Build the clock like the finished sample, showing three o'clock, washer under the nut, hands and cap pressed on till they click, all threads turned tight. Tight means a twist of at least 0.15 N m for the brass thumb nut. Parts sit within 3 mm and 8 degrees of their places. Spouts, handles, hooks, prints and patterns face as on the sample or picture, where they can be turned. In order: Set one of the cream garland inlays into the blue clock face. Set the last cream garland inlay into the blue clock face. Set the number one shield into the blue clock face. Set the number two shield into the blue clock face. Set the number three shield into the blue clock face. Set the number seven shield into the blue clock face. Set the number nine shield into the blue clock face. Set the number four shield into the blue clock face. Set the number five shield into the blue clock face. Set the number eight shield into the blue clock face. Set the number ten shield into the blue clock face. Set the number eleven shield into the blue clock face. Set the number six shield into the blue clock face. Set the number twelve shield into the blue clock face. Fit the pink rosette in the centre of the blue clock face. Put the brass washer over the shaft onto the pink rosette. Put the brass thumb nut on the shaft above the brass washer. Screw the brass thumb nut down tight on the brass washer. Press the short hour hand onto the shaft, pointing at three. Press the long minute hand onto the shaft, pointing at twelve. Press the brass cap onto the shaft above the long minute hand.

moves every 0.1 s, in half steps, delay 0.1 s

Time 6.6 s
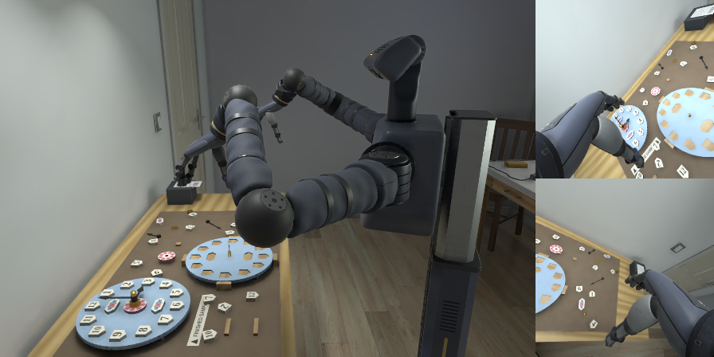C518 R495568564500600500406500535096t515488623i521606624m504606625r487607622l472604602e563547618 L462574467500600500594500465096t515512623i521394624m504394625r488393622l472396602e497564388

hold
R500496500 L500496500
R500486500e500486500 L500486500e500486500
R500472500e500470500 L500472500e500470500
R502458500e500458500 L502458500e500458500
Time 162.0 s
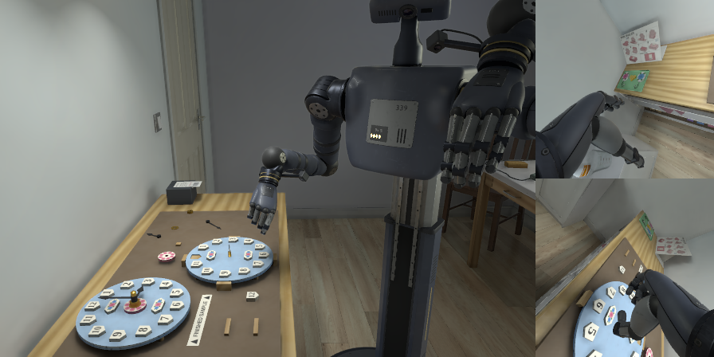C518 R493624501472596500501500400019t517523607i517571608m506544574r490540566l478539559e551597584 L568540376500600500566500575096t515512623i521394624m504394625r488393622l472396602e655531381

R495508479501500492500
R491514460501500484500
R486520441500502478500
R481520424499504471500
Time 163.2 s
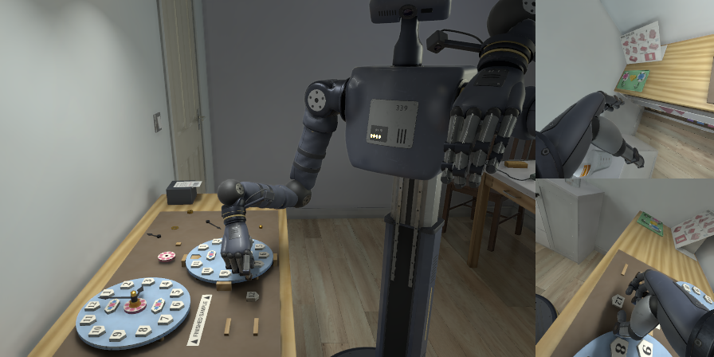C518 R486637463522598500496501400019t517523607i517571608m506544574r490540566l478539559e522612544 L568541376500600500566500575096t515512623i521394624m504394625r488393622l472396602e655531381

R497524483499500494500
R499512494498500498500
hold
hold
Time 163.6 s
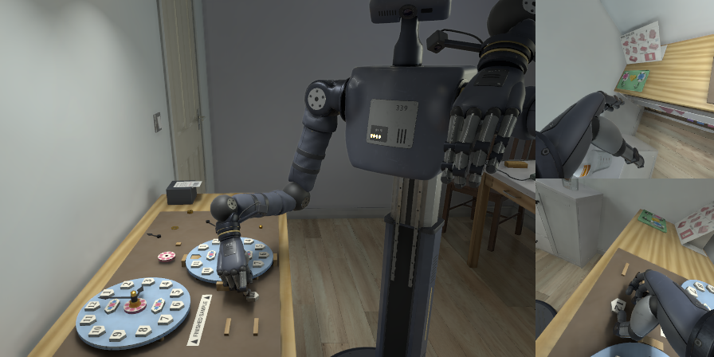C518 R485644457530595499496500400019t517523607i517571608m506544574r490540566l478539559e521612540 L568540376500600500566500575096t515512623i521394624m504394625r487393622l472396602e655531381

hold
hold
R500504500
R498508500
R498514502
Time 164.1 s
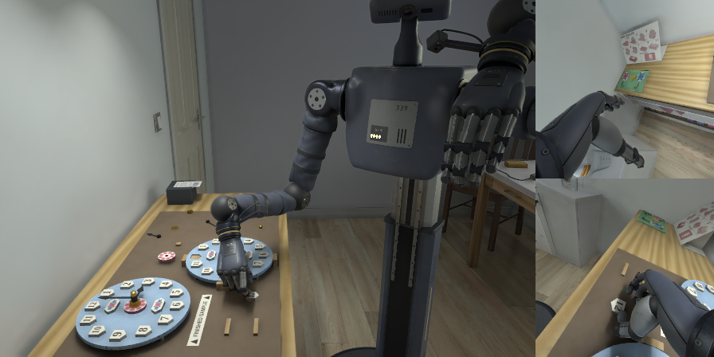C518 R485645457529596499496500400019t517523607i517571608m506544574r490540566l478539559e521612540 L568540376500600500566500575096t515512623i521394624m504394625r488393622l472396602e655531381

R500520502
R500524502
R500522500t500505500i500495500
R500514500
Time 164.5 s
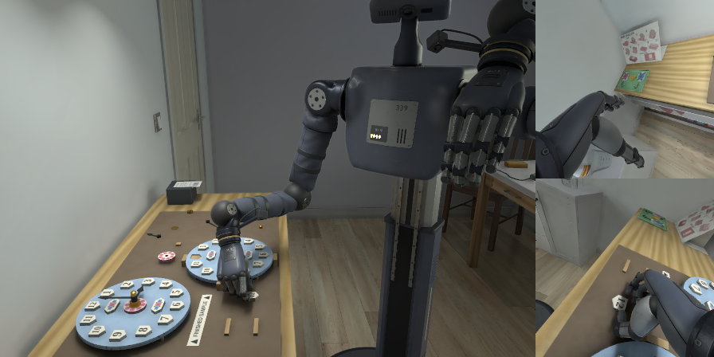C518 R485649457529596499496500400019t517523607i517571608m506544574r490540566l478539559e521612540 L568540376500600500566500575096t515512623i521394624m504394625r488393622l472396602e655531381

R500508500i501494500
Rt501503499i501494499
Rt500499499i500498499
Rt500501499i500497498m500500498r500500498l500500499
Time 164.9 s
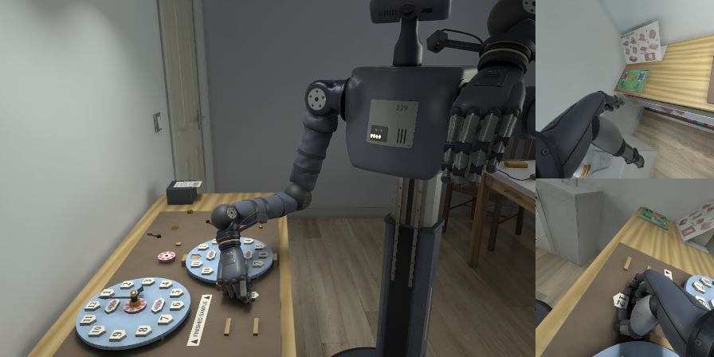C518 R485651457529596498496500400013t517527607i518566608m506544574r490540566l478539559e522612540 L569540376500600500566500575096t515512623i521394624m504394625r488393622l472396602e655531381

Rt500504498i501495497m501500497r500500497l501500497
Rt500505498
Rt500506498i501493498m500500497r500500497l501501497
Rm500500497r500500497l501501497
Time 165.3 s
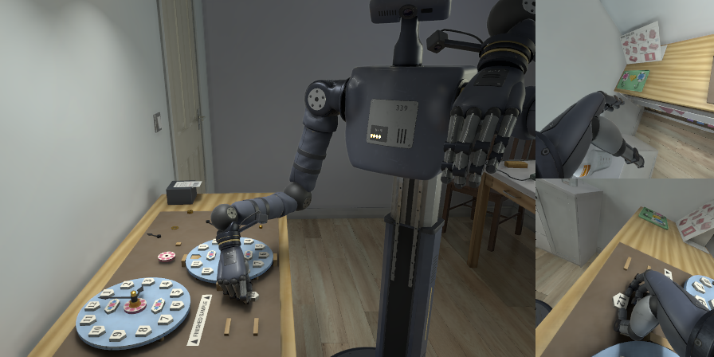C518 R485651457529596499496500400013t518527606i518565608m506544571r490540563l479539557e522612540 L568540376500600500566500575096t515512623i521394624m504394625r488393622l472396602e655531381

Rm500500497
Rm500500497r500500497l500500498
R500496500
R500490502m500500497r500501497l500500498
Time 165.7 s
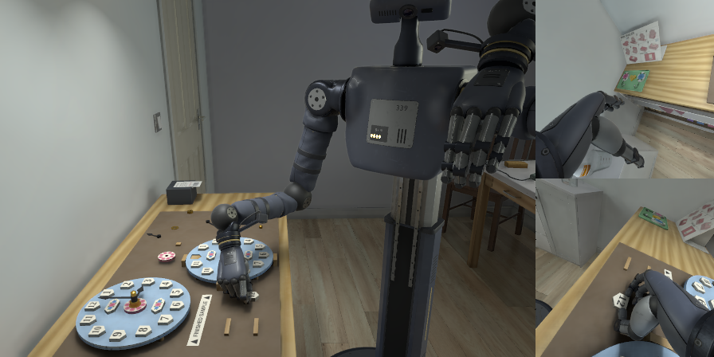C518 R485651457529596499496500400013t517527607i517565608m506544568r491540560l479540554e522612540 L569540376500600500566500575096t515512623i521394624m504394625r488393622l472396602e655531381

R493478507
R483468515m500500497l500501498
R468460531m500501498r499501499
R456458545e473488518
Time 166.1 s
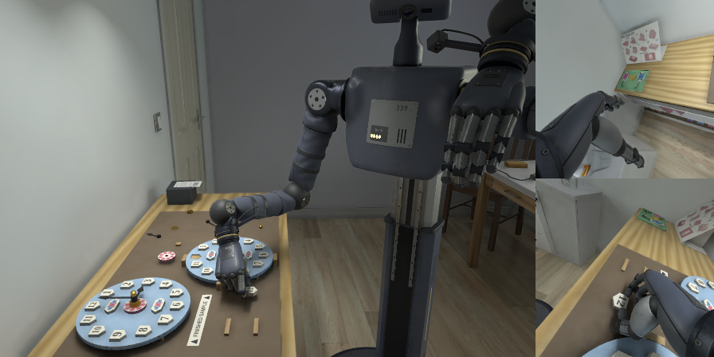C518 R483646459529596499496500400013t517527607i517565608m506544565r491541557l479540552e520612541 L569540376500600500566500575096t515512623i521394624m504394625r488393622l472396602e655531381

R444464557e468486521
R434472564r500501499l500501499e463482526
R432484568502498500500e461480528
R429492569
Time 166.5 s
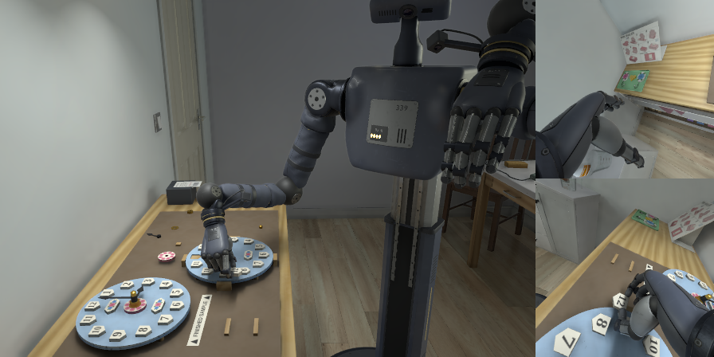C518 R472639471529596498496500400013t517527607i517565608m506545563r490542557l478541551e514609547 L568540376500600500566500575096t515512623i521394624m504394625r488393622l472396602e655531381

R429498571
R429502571
R429508571
R432514568500498500500
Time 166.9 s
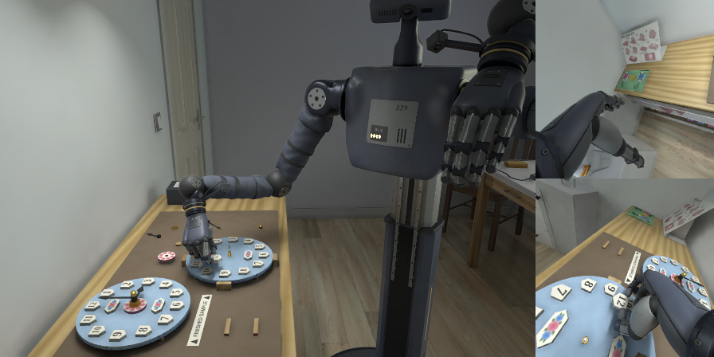C518 R457638486529596499497500400013t517527607i517565608m506545563r490542556l478542551e506604553 L568540376500600500566500575096t515512623i521394624m504394625r488393622l472396602e655531381

R439518561
R449518552
R463514536
R478510521
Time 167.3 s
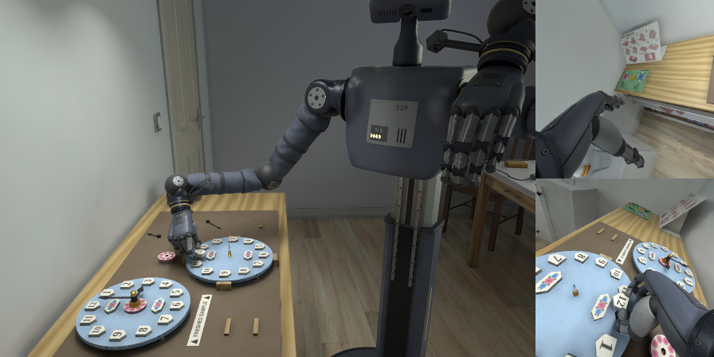C518 R444641499530595499497500400013t517527607i517565608m506545563r490542556l478542551e498598555 L568540376500600500566500575096t515512623i521394624m504394625r488393622l472396602e655531381

R490504510
hold
hold
hold
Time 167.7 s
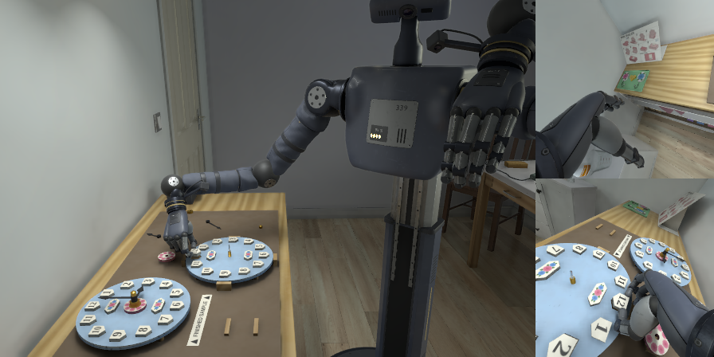C518 R441642502529596499498500400013t517527607i517565608m506545563r490542556l478542551e496597556 L568540376500600500566500575096t515512623i521394624m504394625r488393622l472396602e655531381

hold
R500504498
R500508498500498500500
R500510500
R500508500
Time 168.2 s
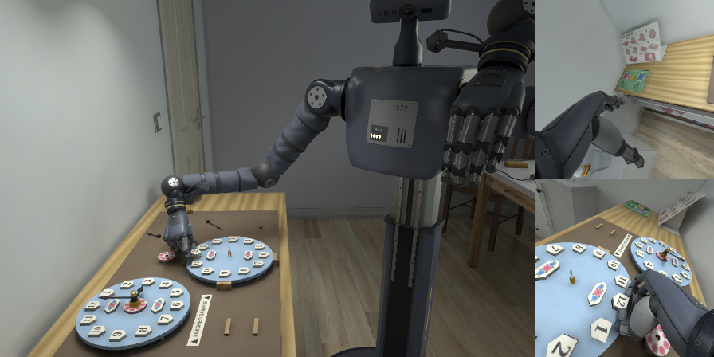C518 R441643502529596500498500400013t517527607i517565608m506545563r490542556l478542551e496597555 L568540376500600500566500575096t515512623i521394624m504394625r488393622l472396602e655531381

R500506500
R500506500
hold
hold
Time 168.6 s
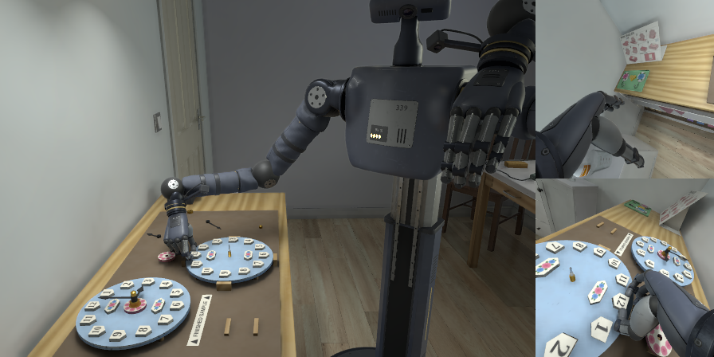C518 R441645502529596500498500400013t517527607i517565608m506545563r490542556l478542551e496597555 L568540376500600500566500575096t515512623i521394624m504394625r488393622l472396602e655531381

hold
Rt500503499i501496499
R500502500t500499500i500499500
Rt500498500i500502500
Rt500497500i500503500
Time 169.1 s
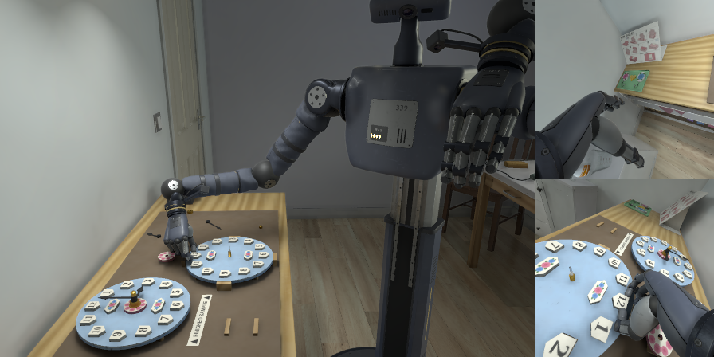C518 R441645502529596500498500400013t517527607i518565609m506545563r490542556l478542551e496597555 L568540376500600500566500575096t515512623i521394624m504394625r488393622l472396602e655531381

Rt499496500i499504500
Ri499504500m500500501
Rt499499499i499503499m500499505r500498503l500499501
R502498500m500498507r500498506l500498505
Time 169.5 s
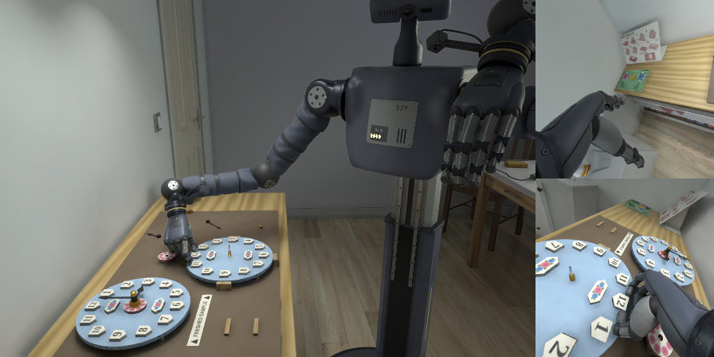C518 R441645502529596500498500400020t517523607i517569609m506545563r490542556l478542551e496597555 L568540376500600500566500575096t515512623i521394624m504394625r488393622l472396602e655531381

R502494500t500501500m500499507r500499505l500498504
R500488500m500500506r500500503l501499506
R493480503500506502500r500500502
R489476504499516504500t500496500i500504500r500500502l501500504
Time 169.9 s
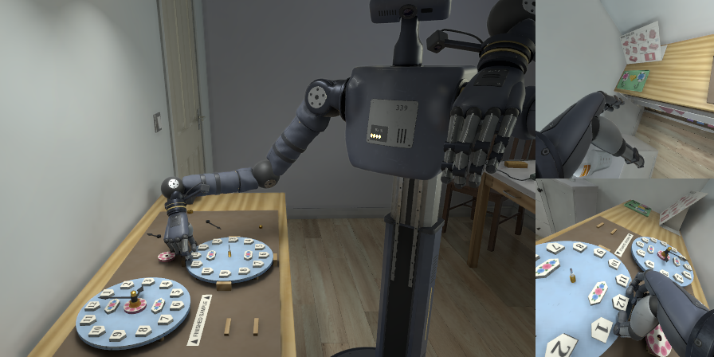C518 R441644502529596500498500400019t517523607i517571608m506543572r490540562l478539556e496597555 L568540376500600500566500575096t515512623i521394624m504394625r488393622l472396602e655531381

R481476507501530504500t498488506i498512507m500500501r500500502l500500502e519510509
R474480510501542506500t498489506r500500502
R467484513502552511500r500500502l500500501
R463492514504556511500t499497502i500502501r500500502
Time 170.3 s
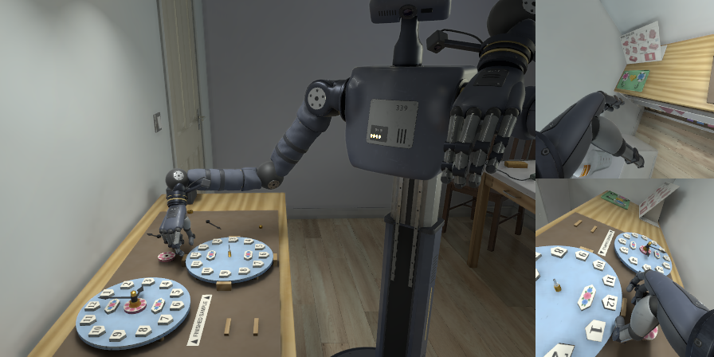C518 R436639504524597493473500404035t515513612i515582614m506543574r490540564l478539559e500599557 L568540376500600500566500575096t515512623i521394624m504394625r488393622l472396602e655531381

R461496514504560511500
R461500514504560511500t500499501
R461506514507560509500
R461514512509558508500e525522472
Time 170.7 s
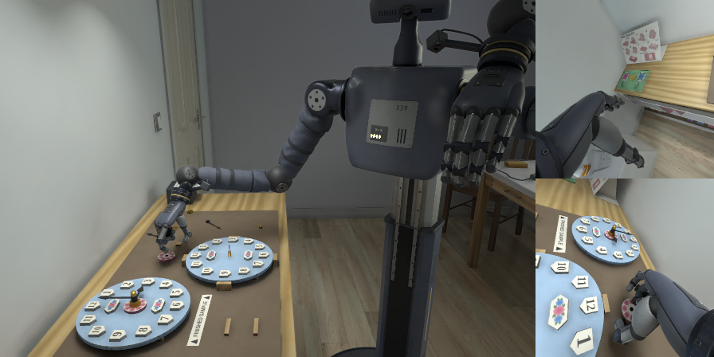C518 R427639507512599489434500425037t515511614i515583615m506543574r490540566l479539560e507603559 L568540376500600500566500575096t515512623i521394624m504394625r488393622l472396602e655531381

R464520510509554508500
R470522507507546505500
R479518505506532503500
R487512504506520503500
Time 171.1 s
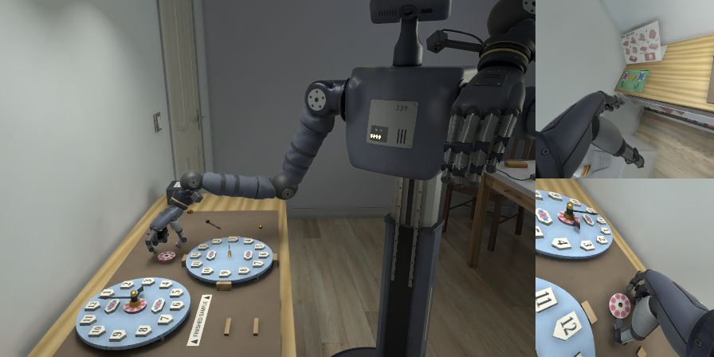C518 R419643509505599491411500454038t515511614i515583615m506543574r490540566l479539560e512607552 L568540376500600500566500575096t515512623i521394624m504394625r488393622l472396602e655531381

R494506501
R500502500
R500500500500500500500
hold
R500500500
hold
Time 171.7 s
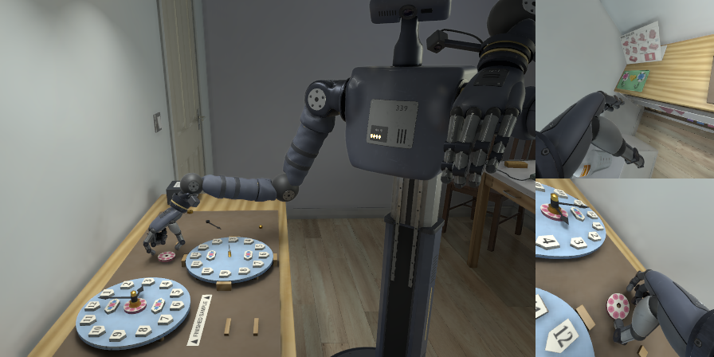C518 R418644509503600493409500460038t515511614i515583615m506543574r490540566l479539560e512608550 L568540376500600500566500575096t515512623i521394624m504394625r488393622l472396602e655531381

hold
R500504500
R500508500
R502516500
R502520500
R502524500
